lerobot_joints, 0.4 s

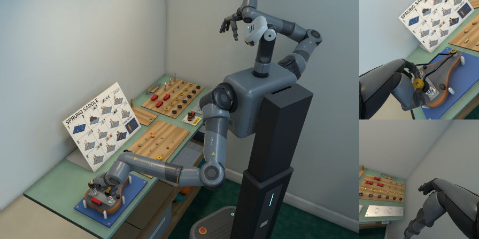R joints 61 87 -32 123 80 -85 53, 550 -254 500, 0 0 -100, 100 0 0, 96, tips 17 -13 122, 29 106 123, 6 107 125, -18 107 121. L joints -52 32 47 109 72 -55 -24, 169 662 132, -1 -1 -100, -95 -32 1, 9, tips 17 -29 106, 26 -65 108, 6 -44 68, -13 -40 59. Torso joints 759. Base. Camera -789 953 1287, 65 -44 -62, -54 -84 3
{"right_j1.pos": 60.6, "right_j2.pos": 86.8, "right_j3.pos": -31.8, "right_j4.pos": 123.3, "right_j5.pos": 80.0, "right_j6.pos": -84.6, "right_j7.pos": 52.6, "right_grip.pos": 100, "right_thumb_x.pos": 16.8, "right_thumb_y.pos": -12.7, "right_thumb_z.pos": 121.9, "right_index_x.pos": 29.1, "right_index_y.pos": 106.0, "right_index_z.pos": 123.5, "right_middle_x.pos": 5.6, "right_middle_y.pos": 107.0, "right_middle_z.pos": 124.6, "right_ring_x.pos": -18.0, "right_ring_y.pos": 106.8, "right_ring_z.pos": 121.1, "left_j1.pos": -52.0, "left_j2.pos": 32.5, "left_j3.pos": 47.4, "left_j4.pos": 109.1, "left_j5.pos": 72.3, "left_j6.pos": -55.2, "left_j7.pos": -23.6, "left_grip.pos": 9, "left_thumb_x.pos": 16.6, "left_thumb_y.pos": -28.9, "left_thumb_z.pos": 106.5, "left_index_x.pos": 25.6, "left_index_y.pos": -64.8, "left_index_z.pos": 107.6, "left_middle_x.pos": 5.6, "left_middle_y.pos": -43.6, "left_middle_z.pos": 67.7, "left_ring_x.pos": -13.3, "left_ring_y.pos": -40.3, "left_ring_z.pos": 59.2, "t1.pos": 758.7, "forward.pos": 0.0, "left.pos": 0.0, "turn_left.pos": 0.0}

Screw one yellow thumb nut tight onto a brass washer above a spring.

{"right_j1.pos": 60.6, "right_j2.pos": 86.8, "right_j3.pos": -31.8, "right_j4.pos": 123.2, "right_j5.pos": 80.0, "right_j6.pos": -84.5, "right_j7.pos": 52.5, "right_grip.pos": 100, "right_thumb_x.pos": 16.8, "right_thumb_y.pos": -12.7, "right_thumb_z.pos": 121.9, "right_index_x.pos": 29.1, "right_index_y.pos": 105.9, "right_index_z.pos": 123.5, "right_middle_x.pos": 5.6, "right_middle_y.pos": 107.0, "right_middle_z.pos": 124.6, "right_ring_x.pos": -18.0, "right_ring_y.pos": 106.8, "right_ring_z.pos": 121.1, "left_j1.pos": -43.6, "left_j2.pos": 48.5, "left_j3.pos": 48.2, "left_j4.pos": 86.3, "left_j5.pos": 100.2, "left_j6.pos": -82.4, "left_j7.pos": -79.9, "left_grip.pos": 0, "left_thumb_x.pos": 17.8, "left_thumb_y.pos": -35.6, "left_thumb_z.pos": 104.1, "left_index_x.pos": 24.6, "left_index_y.pos": -57.2, "left_index_z.pos": 105.2, "left_middle_x.pos": 5.6, "left_middle_y.pos": -44.1, "left_middle_z.pos": 64.5, "left_ring_x.pos": -13.3, "left_ring_y.pos": -41.3, "left_ring_z.pos": 57.6, "t1.pos": 758.4, "forward.pos": -0.1, "left.pos": 0.0, "turn_left.pos": 0.0}
